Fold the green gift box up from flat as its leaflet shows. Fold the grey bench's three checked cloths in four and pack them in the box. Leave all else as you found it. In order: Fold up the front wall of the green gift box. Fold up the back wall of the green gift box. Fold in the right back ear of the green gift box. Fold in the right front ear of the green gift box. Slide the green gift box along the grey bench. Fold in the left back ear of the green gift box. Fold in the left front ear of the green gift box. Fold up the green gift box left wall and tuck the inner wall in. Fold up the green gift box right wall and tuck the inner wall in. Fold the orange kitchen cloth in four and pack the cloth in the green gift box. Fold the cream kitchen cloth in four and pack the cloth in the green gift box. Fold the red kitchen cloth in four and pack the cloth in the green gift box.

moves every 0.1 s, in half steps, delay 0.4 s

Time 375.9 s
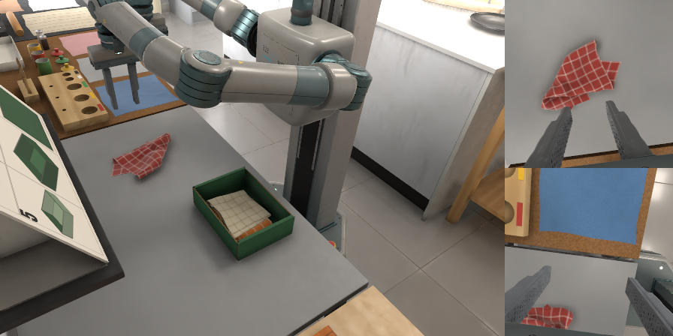C539 R419649559500600500584500554110e418589643 L415644492501600500416501445051e478593437

L515520477
L522538458
L529550446
L532558436e532538436
L534560435e534540437
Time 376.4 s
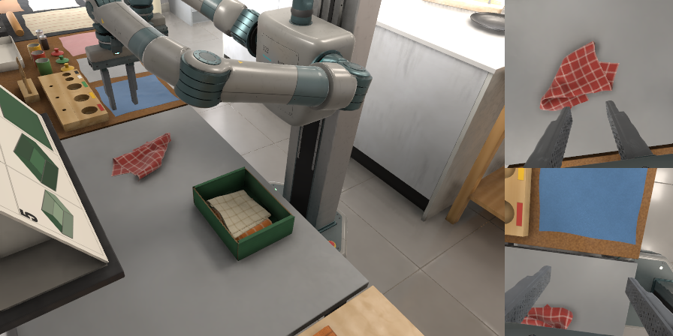C539 R419649559500600500584500554110e418589643 L415644491501600500416500445051e478593437

L534562435e535540439
L534560437e534540445
L529550448e529534456
L521536460e524526467
L513520477e516516479
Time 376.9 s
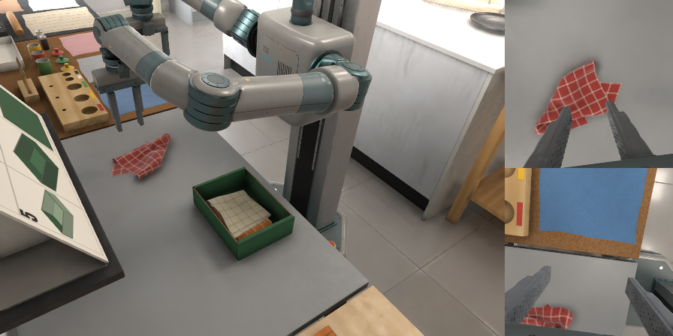C539 R419649559500600500584500554110e418589643 L420656479500600500416500445051e483600425

hold
hold
hold
R496498491500496500497 L502498499500494500500
R489498480500490500494 L502498499500486500500
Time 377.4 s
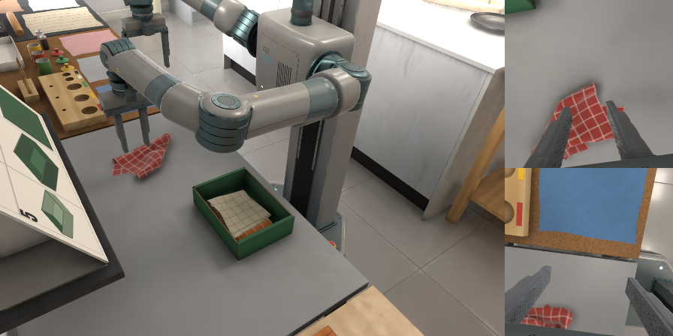C539 R419649559500600500584500554110e418589643 L425665470500600500416500445051e490606416

R481498470500484500500e486484467 L502498499500476500500
R475498464500480500495 L502500499500468500500
R470498459499478502500 L504500499500464500500
R469498454499476502496 L504502499500460500500
R468498452499476502500 L504504501500458500500
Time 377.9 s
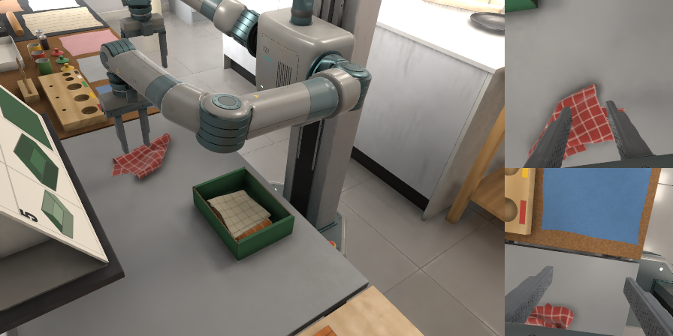C539 R418649557500600500583500556104e417589642 L425665469500600500419500441051e490606415

R468498450500476500495 L504506501502458501500
R468498452500476500500 L504506499502458501500
R468498452499474502496 L504506499500458500500
R470496452499474502500e482490452 L502506499500458500500
R470496452499474502495e484490452 L504508501500458500500
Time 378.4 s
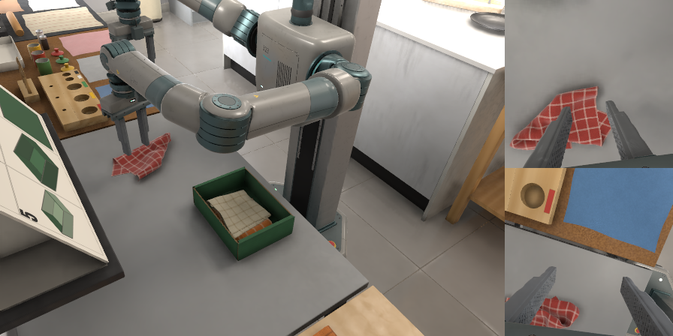C539 R411649548500600500572500569090e413586634 L425666469501600500438500421051e490606415

R470498452500476500500 L504510499500458500500
R471498453499476502496 L504510499500458500500e500500500
R472498451499474502500 L502510499500458500500
R471498453498474501494 L502510501499458502500
R471500453498474499500 L504512501500458500500
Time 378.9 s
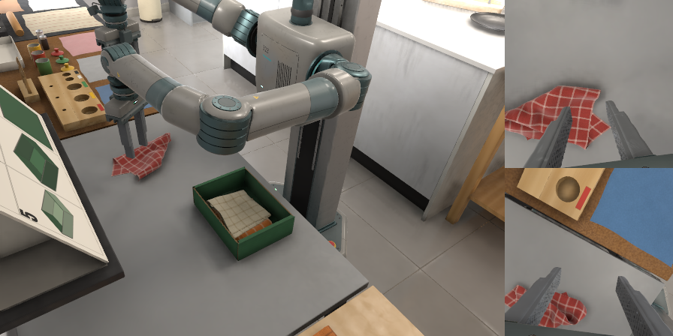C539 R403649538500600500558500582081e409584623 L425668470500600500466501406051e490607415

R473502453500474500495 L504514499500458500500
R473506453499474502500 L504514499500456500500
R476506452499474502495 L504514499500456500500
R475508454499474502500e490502452 L504512501500458500500
R475510454499474502495 L502512501500458500500
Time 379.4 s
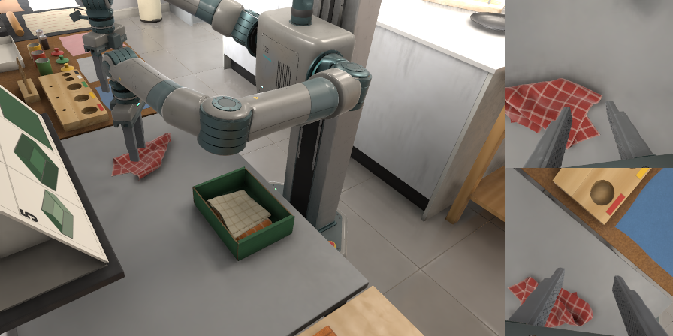C539 R397649528501600500541500591066e406584613 L425670470500600500497500400051e490607415

R475514454499474502500 L502514501499458502500
R477514454500474500495 L504516501499458502500e500502500
R477516454500474500500 L504518501500458500500
R477516454499474502495 L504522499500458500500
R477518454498474501500 L504526501500458500500
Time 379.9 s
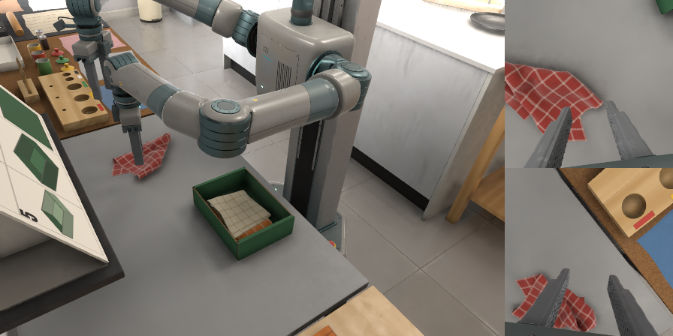C539 R391651518500600500523500597056e404585603 L426674470501600500528500404051e490608414

R479518455498476501496 L504534501500460500500
R481518457500476500500 L504544501500470500500
R483516462499478502500e496510455 L504554501502480501500
R486514467499482502500 L502554499
R490510476499486502500 L502548499
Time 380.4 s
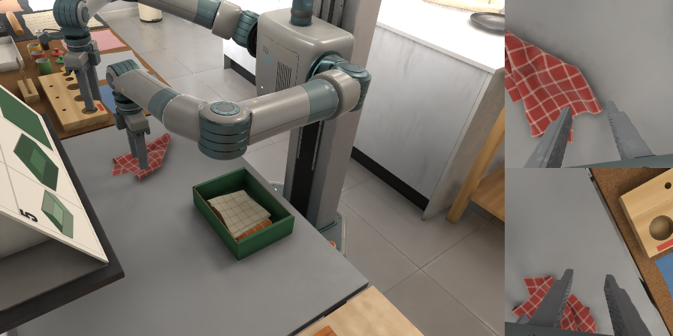C539 R385655508500600500503500600042e402588593 L426679470500600500556500417051e490609414

R496504484 L504530499
R498500493500496500497 L502514501
hold
hold
hold
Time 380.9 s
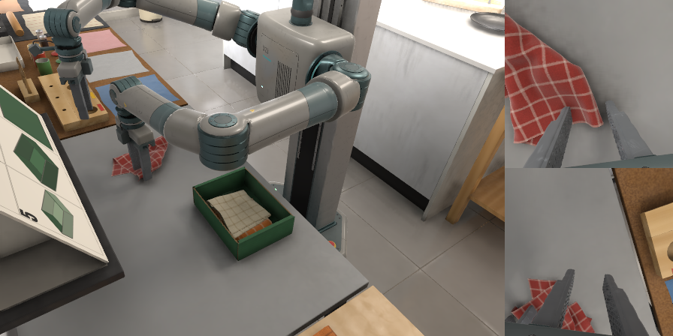C539 R382659501500600500489500599042e401590585 L426689470500600501566500425051e490616414

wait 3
L504500501
L502502499498500499492
hold
L502500499
L502502499500500500500
L502502499500500500493
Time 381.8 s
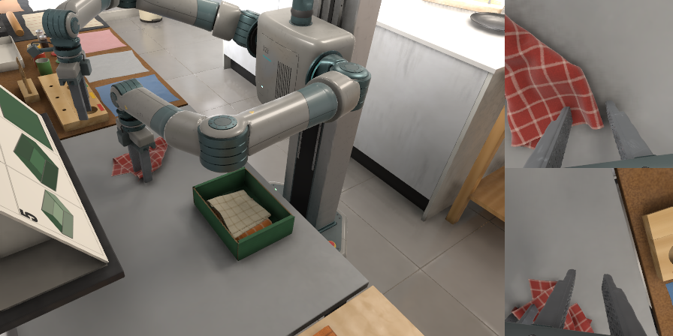C539 R381659501500600500488500599039e401590584 L426691470500600501566501425048e490617414

hold
hold
hold
L504502499500500500490
L504502499500500500490
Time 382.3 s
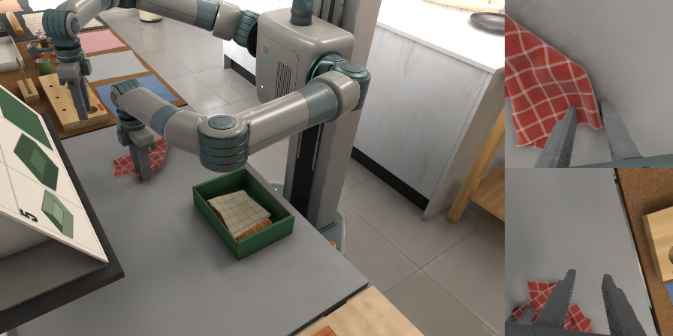C539 R381659501500600500488500599039e401590584 L426691470500600501566501425036e490617414

L504502499500500500503
hold
L502502499498500499493
L502504499498500499490
L502502499
L502502499500500500503
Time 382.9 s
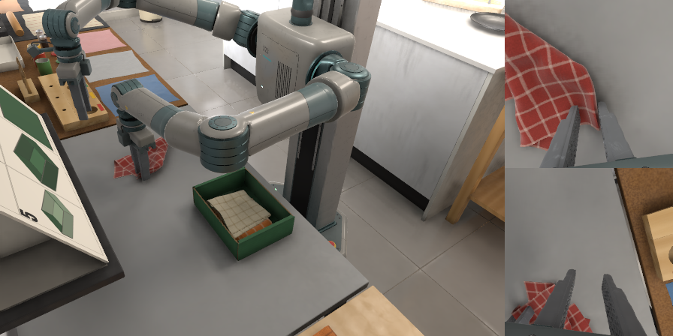C539 R381659501500600500488500599039e401590584 L426691470500600501566501425029e490617414

L502504499500500500495
hold
L502502499
hold
L503502497499500498493
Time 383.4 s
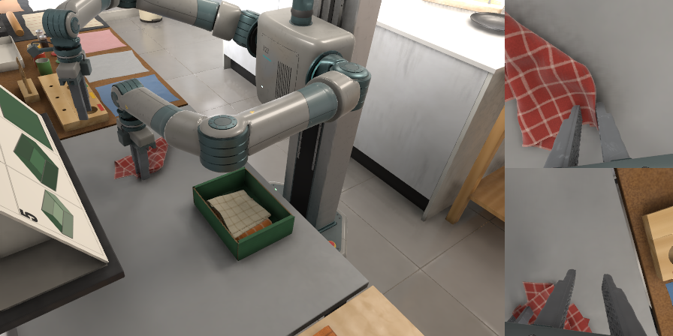C539 R381659501500600500488500599039e401590584 L426691470499600500566501425020e490617414

L502502499499500498493
L504502499500500500495
L504502499500500500500
hold
hold
hold
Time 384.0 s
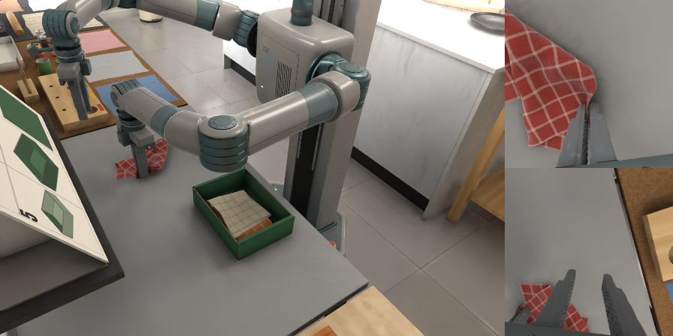C539 R381659501500600500488500599039e401590584 L426691470500600500566500425005e490617414

hold
R509500490 L502500499500500506500
R514500479500498500500 L503496497503500513500
R520502464500496500500 L503492497506502522500
R525504455500494500500 L503488497508502531500
R530508450499494502500 L502488499509504536500
R533510447499494502500e504504447 L502490501510506538500
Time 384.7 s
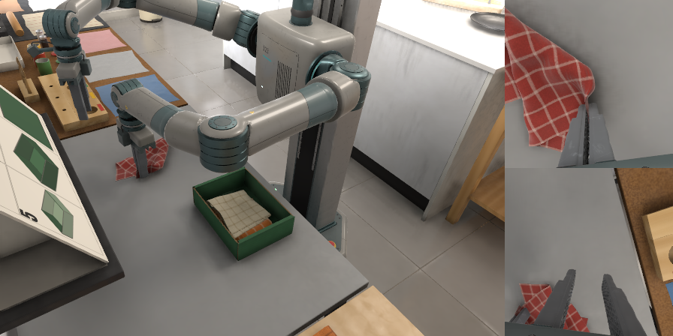C539 R381659500500600500488500599039e401590583 L426691470499600501566501425003e490617413

R537514450500494500500e505504450 L504492501511508536500
R538518452500492500500e505506450 L504492501511508536500
R541524455500492500500e504512455 L504492501511508536500
R543530458e503516457 L504492501510508538500
R544534460498494499500e503518459 L506492502510508538500
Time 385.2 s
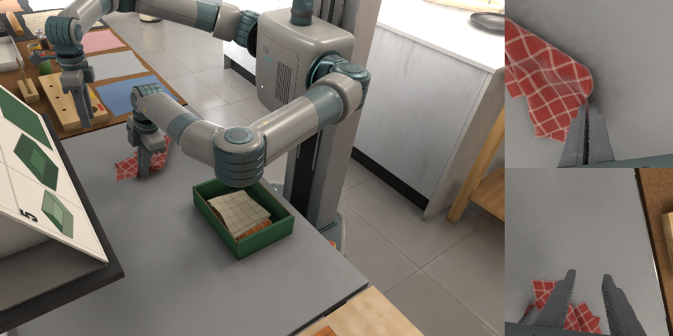C539 R386660491500600500485500599039e401591575 L426689469478597506562518424003e500619404

R544538462498494499500 L506492502511508536500
R541540465498494499500 L506492502508506531500
R539542469500494500500 L503494503506504524500
R537544473
R534546474500496500500 L501498502502502507500
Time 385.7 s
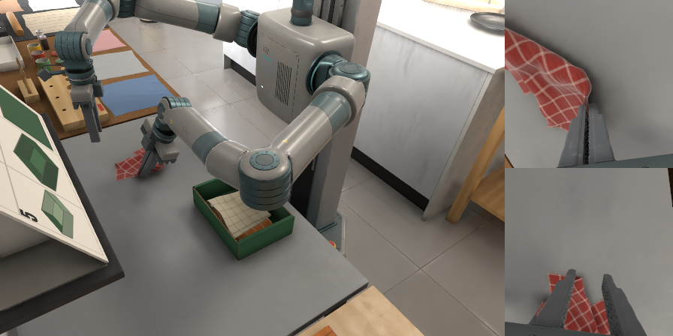C539 R394666482500600500480500598039e402592566 L427688469453587515550539423003e513626395

R531546477
R526546482500498500500
R523538485
R517530490500498500500e503514482
R512518495
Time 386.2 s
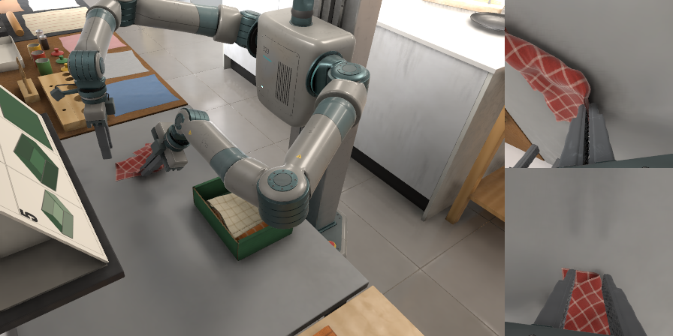C539 R402675475500600500476500597039e402597559 L427687470441578520540550423003e521633391

hold
hold
hold
hold
hold
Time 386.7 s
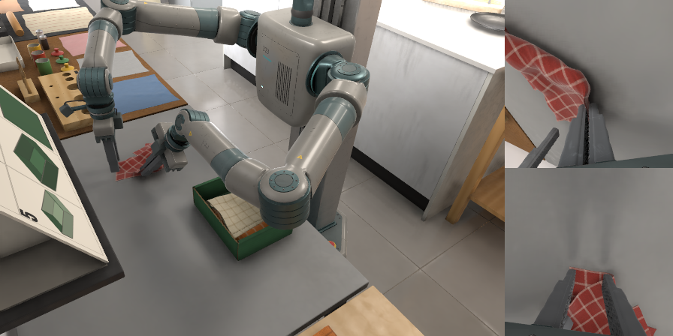C539 R407684471500600501475499597039e403601555 L427687470441578520540550423003e521633391

R499498504
L499498504
R499498504
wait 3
R501500498500494500500
R499506496500488500497
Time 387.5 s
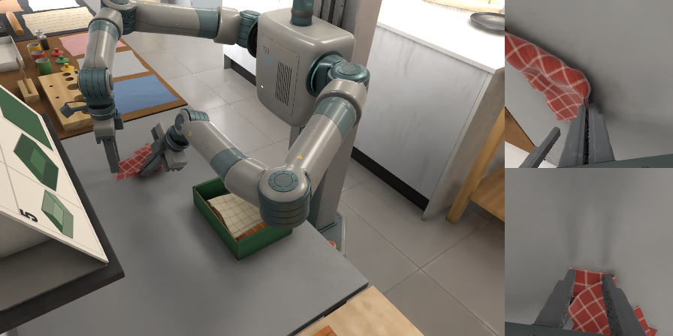C539 R407684471500600500475500597039e403601555 L427687470441578520540550423003e521633391

R498512493500480500500
R498520493498474501500
R501524496498472501500
R506528500500474500500
R510524503500480500500
R509518505500486500500
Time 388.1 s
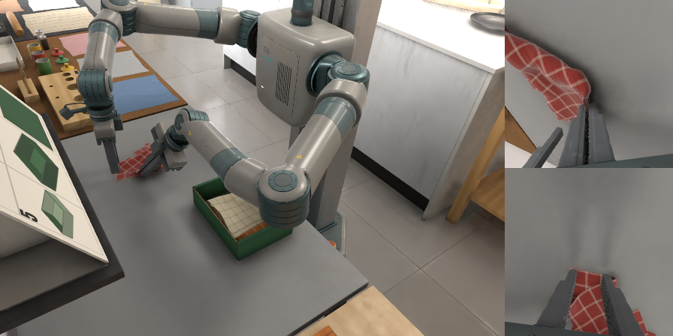C539 R406685471500600501469500595036e403602554 L427687470441578520540550423003e521633391

hold
hold
hold
hold
R502500501
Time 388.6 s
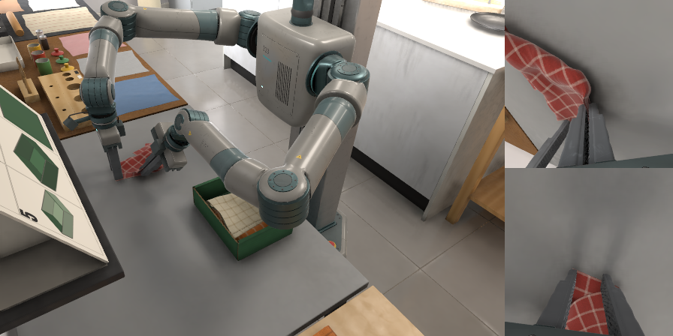C539 R407690470500600500453500588036e402606554 L427687470441578520540550423003e521633391

R502502501
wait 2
R502502501500500500490
R501504502500500500490
hold
R501502502
R501502502500500500494
hold
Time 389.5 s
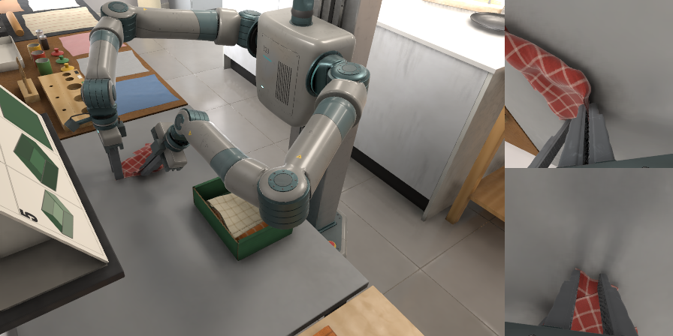C539 R407691470500600500452500588027e402606554 L427687470441578520540550423003e521633391

R501504502
hold
R501502502500500500492
hold
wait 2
R501504502500500500493
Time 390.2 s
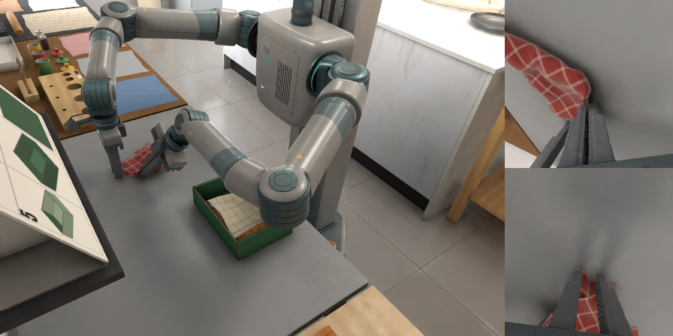C539 R407691470500600500452500588021e402606554 L427687470441578520540550423003e521633391

R501504502500500500493
R501502502
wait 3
R501504502
hold
R501502502
hold
hold
R501504502
hold
R501502502
hold
hold
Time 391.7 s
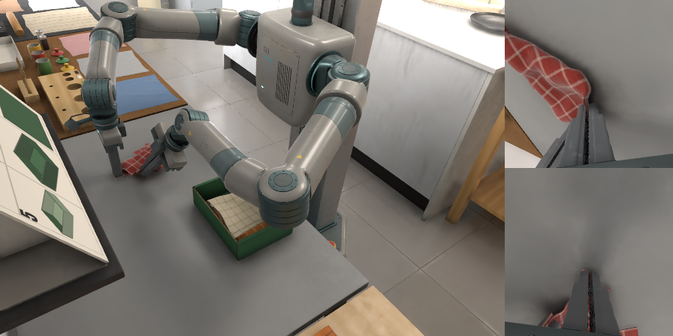C539 R407691470500600500452500588004e402607554 L427687470441578520540550423003e521633391

R501504502
hold
R501502502
hold
hold
R501504502
hold
R501502502
hold
hold
R501504502
hold
R501502502
hold
hold
R501504502
hold
hold
R501502502
hold
hold
R501504502
hold
R501502502
hold
hold
R501504502
hold
R501502502
hold
hold
R501504502
hold
hold
R501502502
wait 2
R499496502499502498500 L502498501502496499500
R498488501497506495500 L502496501505492497500
R495476503498510491495 L501492502510488494500
R495466505497514489500 L501488502512484495500
R492462506497522489500 L501484502514480494500
R494464507499528489500 L501482502514480494500e496492501
R492466506501534490500 L501480502512486493500e496488501
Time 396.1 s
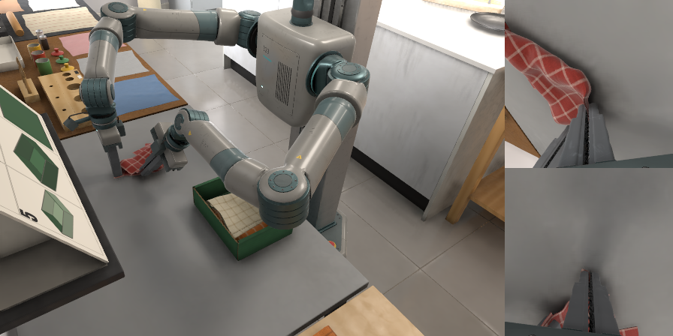C539 R407690470502600499454502589003e402607555 L427687470441578520542551425003e521633391

R494468507501536488500 L501478502508492494500
R494470507501536488500 L502476501505498495500
R494472507501536490500e499490504 L502472501503500497500
R494474507503536490500 L500470500501504496500
R494476507503534490500 L500468500499504496500
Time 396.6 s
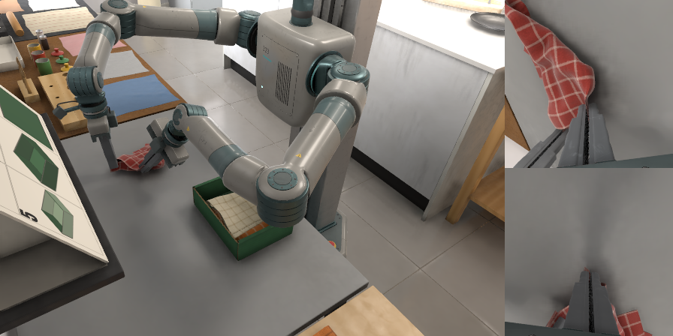C539 R405683471509600497471505596002e401605558 L427684470442579520553555436003e520632391

R496482507502528492500 L499472502499504496500
R496486505500522494500 L499476502
R499492504 L500484500501502498500
hold
R501498502500502500500
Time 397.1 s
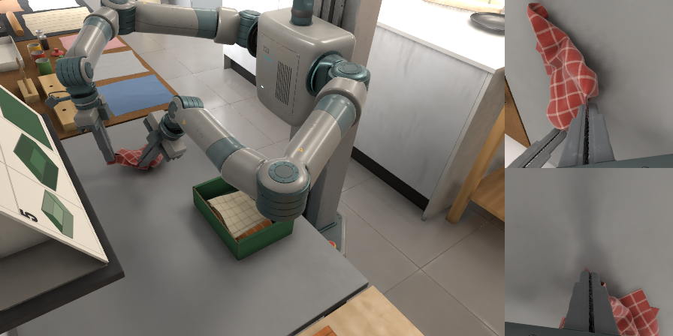C539 R404678473516599495497505600002e401603560 L427678470445581522555554436003e520628391

hold
hold
R501494502501506498500 L503494503
R501490504501514498500 L503486503499502498500
R500484506501524496500 L506478502499502496500
R502482509502530494500 L506472502500504492500
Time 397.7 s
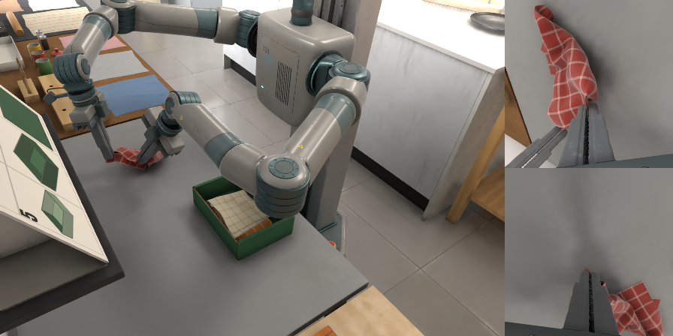C539 R403677473518598494505505600002e401603562 L427676470447581523555554436003e519625391

R503480513502534492500 L507470504500504492500
R505478514505536491500e500488516 L507466504500506492500
R505476514505538491500e500484515 L509466505498506491500
R506474514505540491500 L511464505498506491500
R506472516502540492500 L513464506500506492500
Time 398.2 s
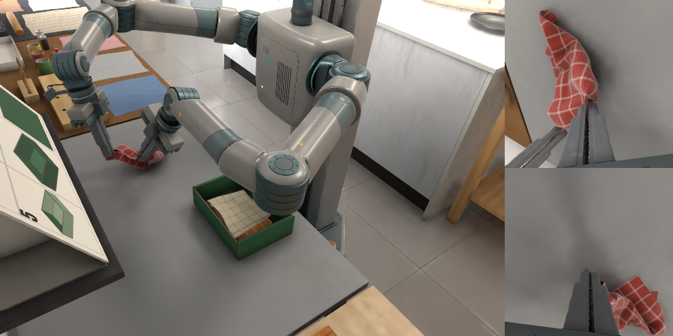C539 R403675474519598492516505599002e400602564 L427673470449583523555552435003e519623392

R508474517502540492500 L512464508500506492500
R506472516502540492500 L514466508502506494500
R508474517505540491500 L516466509500506494500e497472503
R510472517505540491500 L518468509500506494500
R512474518505540489500e501482525 L518466509500506494500
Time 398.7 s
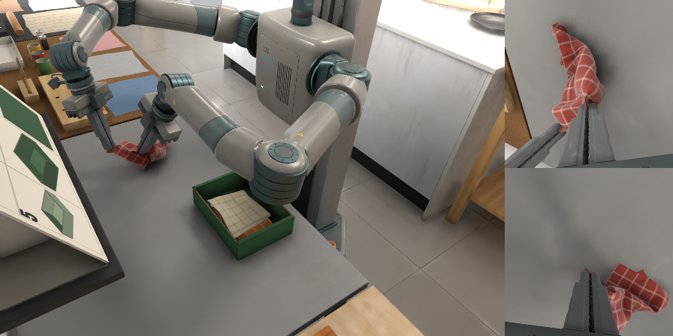C539 R404670477523597489543500590002e400599569 L429666470455586525555549432003e517617392

R513472520505538491500 L520468512502506494500
R515472523505538491500 L520466512502506494500
R518474524505538491500 L520468510500504494500
R516472523505540491500 L518468509499504496500
R518472524505540489500 L518468511499504496500
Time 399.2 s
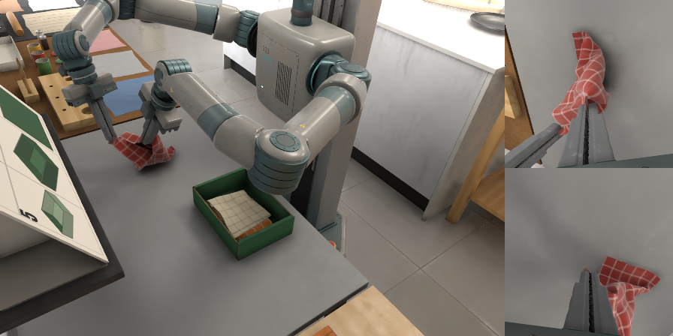C539 R405665480525596484568495573002e400596575 L432659472460588527554546430003e517611393

R520470526505540489500 L518468511499504496500
R522468525505540489500e507476535 L520468512499504496500
R524468525505538491500 L519468514499504496500
R526466526506538491500 L519468514499504496500
R526464528506538491500 L520468512499504496500
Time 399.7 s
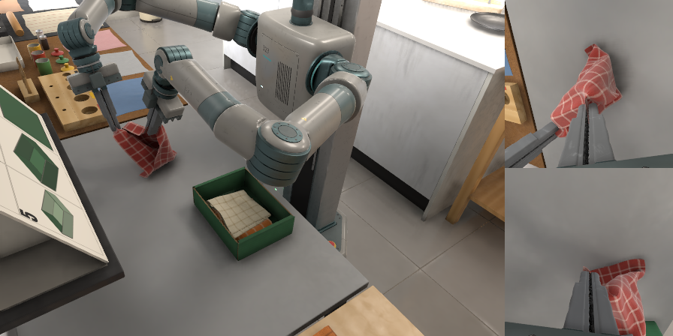C539 R408659485526595480585487551002e400591583 L436653474464589528554544428003e516607394

R528462528506540491500 L520470512499504496500
R531462529506540491500 L520470512499504496500
R533460532508540492500 L520468512499504496500
R533458532508538492500e516466531 L520468512499504496500
R533456532509538490500e518462532 L518468511499502496500
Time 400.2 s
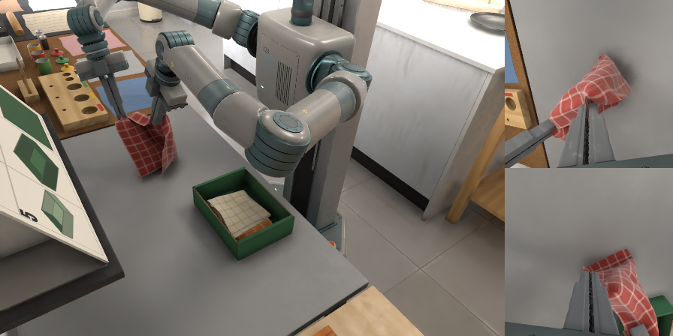C539 R413653490526594476595480524002e402586591 L439646476468590529553542426003e516602395

R533456530506538491500 L518468511499502496500
R533456530506536491500 L518468511497502495500
R532458527506534491500 L518468511
R530458527506532491500 L518468511499502496500
R532458527506530491500 L518466511499502496500
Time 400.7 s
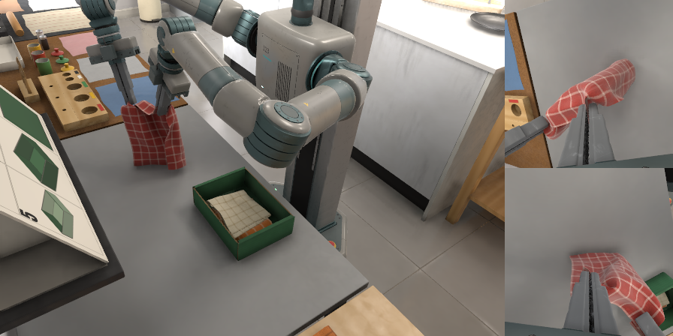C539 R419645496524593474596474494002e405579599 L443640479472591529552540425003e515598396

R532456527506528491500 L518466511499502496500
R532456527506528491500e523470523 L518468511499502496500
R529458524506526493500 L516470509499502498500
R525460521506524493500 L514472508499504498500
R522468518505520495500 L513476506499502498500
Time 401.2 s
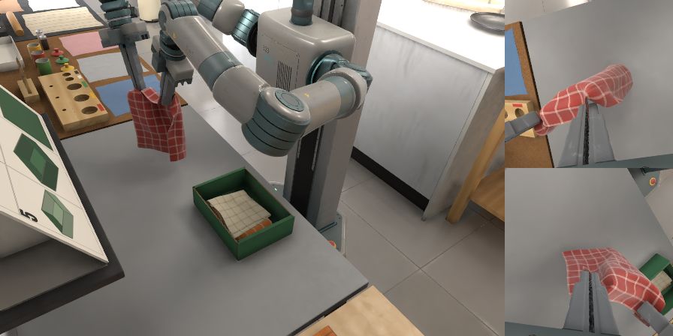C539 R425636502523593472590469469002e410572606 L446633481475593529552538424003e514593398

R519474515504516495500 L509482505
L507488504
R507490504
hold
hold
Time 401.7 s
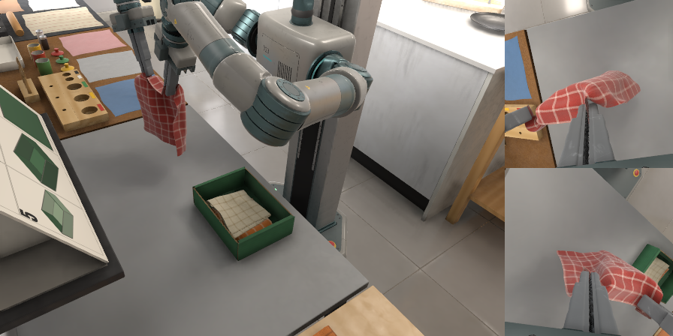C539 R431627507522593471581466451002e414566612 L449627483478593528552536422003e514589400

hold
hold
hold
R504500499 L502498499
hold
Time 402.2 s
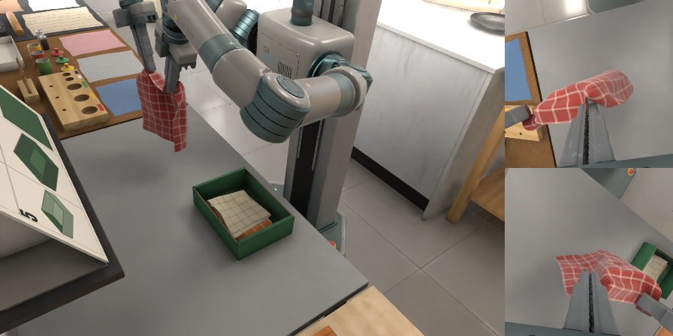C539 R432625509522593471578465448002e415565613 L450626483478593528552535422003e514587400

hold
hold
R502498499499502502500 L504500499
hold
hold
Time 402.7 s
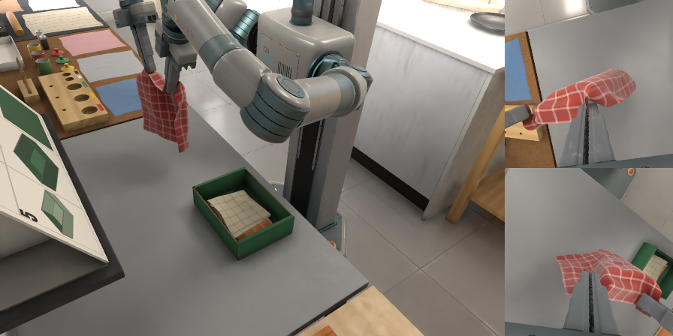C539 R432626508522593471578465448002e415565613 L450626483478593528552535422003e514588400

L502498501
hold
hold
hold
hold
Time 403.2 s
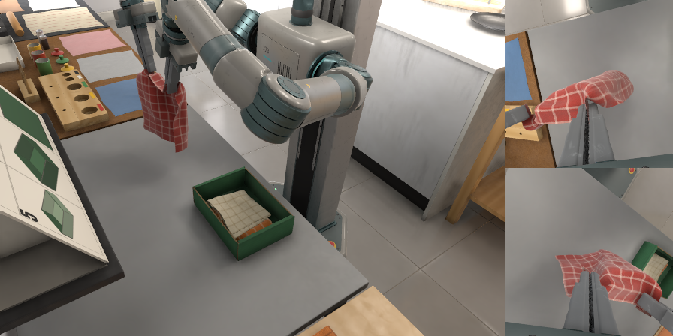C539 R432626508521593471578466448002e415565613 L450626483478593528552535422003e514588400

hold
hold
hold
hold
hold
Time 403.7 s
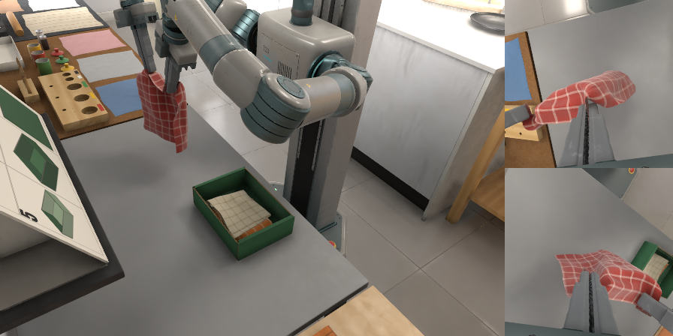C539 R432626508521593471578466448002e415565613 L450626483478593528552535422003e514588400

hold
hold
hold
hold
hold
